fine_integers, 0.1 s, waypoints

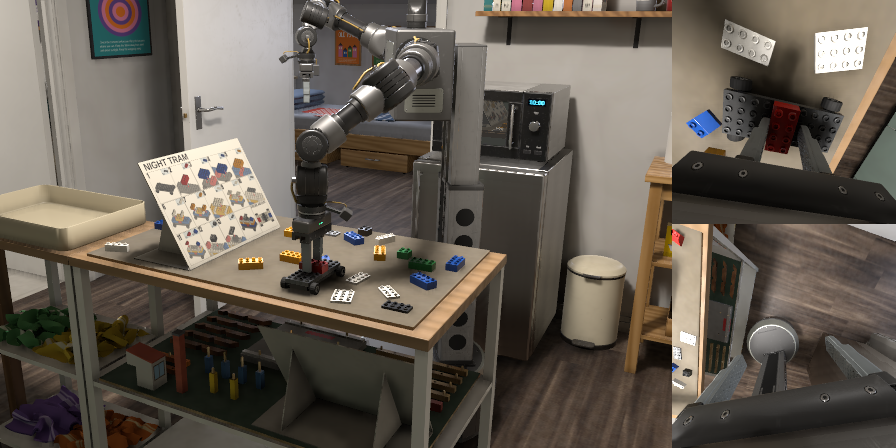R 404 -215 352, 0 0 -100, 0 -100 0, 110. L 380 699 58, 0 0 -100, 49 87 0, 40. Base. Camera 365 2262 637, -3 -96 -29, -100 3 0
40392,-21533,35157,-31414,21,2,11000,37982,69853,5800,8037,30352,41,3967,0,0,0

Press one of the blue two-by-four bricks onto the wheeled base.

40327,-21553,35163,-31414,21,-1,11000,37995,69900,7417,8098,30380,65,4067,3,0,13
